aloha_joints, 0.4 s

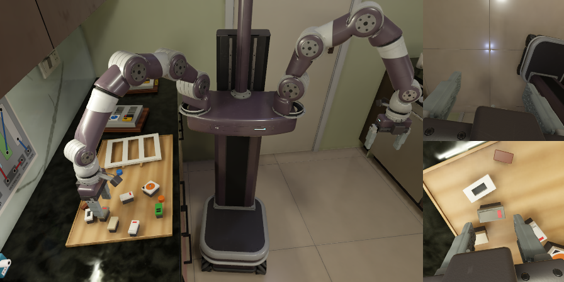R joints 34 45 19 72 0 44 56, 457 -458 75, -1 0 -100, -100 0 1, 59. L joints 70 13 33 99 0 35 -70, 181 526 137, 0 0 -100, 0 -100 0, 94. Torso joints 758. Base. Camera 1007 -50 770, -79 -6 -61, -6 100 -2
[1.229, 0.221, 0.578, 1.725, -0.001, 0.619, -1.229, 1.00, 0.595, 0.784, 0.335, 1.262, -0.006, 0.771, 0.977, 0.63, 0.758, 0.000, 0.000, 0.000]

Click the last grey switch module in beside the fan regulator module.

[1.229, 0.221, 0.578, 1.725, -0.001, 0.619, -1.229, 1.00, 0.594, 0.816, 0.347, 1.248, -0.006, 0.729, 0.995, 0.63, 0.758, 0.000, 0.000, 0.000]
